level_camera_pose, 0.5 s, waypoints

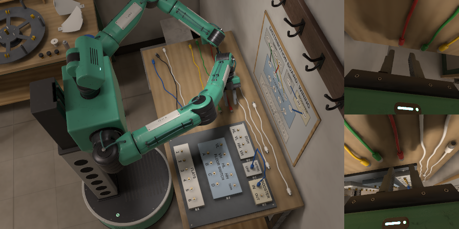R 154 1499 909, 13 75 -65, 98 0 20, 32. L 72 1498 1321, -12 75 65, -98 0 -18, 32. Base. Camera 1542, -7 87 49, 100 9 0
R539875477513575435598500520032 L518875580488575565402500482032 B500500500

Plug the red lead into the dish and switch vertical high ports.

R539885475512575435598501519024 L518885582487575565402500480024
